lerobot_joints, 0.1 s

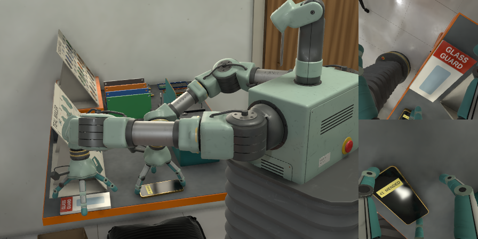R joints 89 -11 -120 67 -111 77 -33, 531 95 16, 16 -8 -98, 2 -100 8, 142, tips 0 -90 142, 50 29 150, -77 49 141. L joints 89 39 -114 65 -110 93 25, 557 369 38, -16 11 -98, 88 47 -9, 142, tips 0 109 127, 94 -55 129, -95 -55 129. Torso joints 418. Base. Camera -605 1013 887, 68 -61 -40, -68 -73 -3
{"right_j1.pos": 89.3, "right_j2.pos": -10.9, "right_j3.pos": -119.7, "right_j4.pos": 66.7, "right_j5.pos": -111.2, "right_j6.pos": 76.8, "right_j7.pos": -33.4, "right_grip.pos": 100, "right_thumb_x.pos": 0.0, "right_thumb_y.pos": -90.3, "right_thumb_z.pos": 141.9, "right_index_x.pos": 50.3, "right_index_y.pos": 29.1, "right_index_z.pos": 150.2, "right_middle_x.pos": -77.3, "right_middle_y.pos": 48.6, "right_middle_z.pos": 140.6, "left_j1.pos": 89.2, "left_j2.pos": 38.6, "left_j3.pos": -114.3, "left_j4.pos": 65.3, "left_j5.pos": -109.5, "left_j6.pos": 93.4, "left_j7.pos": 25.0, "left_grip.pos": 100, "left_thumb_x.pos": 0.0, "left_thumb_y.pos": 108.7, "left_thumb_z.pos": 127.4, "left_index_x.pos": 94.5, "left_index_y.pos": -54.8, "left_index_z.pos": 129.3, "left_middle_x.pos": -95.3, "left_middle_y.pos": -55.2, "left_middle_z.pos": 128.9, "t1.pos": 417.6, "forward.pos": 0.0, "left.pos": 0.0, "turn_left.pos": 0.0}

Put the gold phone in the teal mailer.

{"right_j1.pos": 94.3, "right_j2.pos": -10.2, "right_j3.pos": -118.3, "right_j4.pos": 70.2, "right_j5.pos": -109.5, "right_j6.pos": 79.8, "right_j7.pos": -33.8, "right_grip.pos": 90, "right_thumb_x.pos": 0.0, "right_thumb_y.pos": -77.9, "right_thumb_z.pos": 146.8, "right_index_x.pos": 49.5, "right_index_y.pos": 28.8, "right_index_z.pos": 150.4, "right_middle_x.pos": -66.2, "right_middle_y.pos": 36.5, "right_middle_z.pos": 147.0, "left_j1.pos": 89.3, "left_j2.pos": 38.9, "left_j3.pos": -114.3, "left_j4.pos": 65.8, "left_j5.pos": -109.6, "left_j6.pos": 93.3, "left_j7.pos": 25.2, "left_grip.pos": 100, "left_thumb_x.pos": 0.0, "left_thumb_y.pos": 108.1, "left_thumb_z.pos": 127.0, "left_index_x.pos": 95.3, "left_index_y.pos": -54.9, "left_index_z.pos": 128.9, "left_middle_x.pos": -95.2, "left_middle_y.pos": -54.9, "left_middle_z.pos": 128.7, "t1.pos": 417.7, "forward.pos": 0.0, "left.pos": -0.1, "turn_left.pos": 0.0}
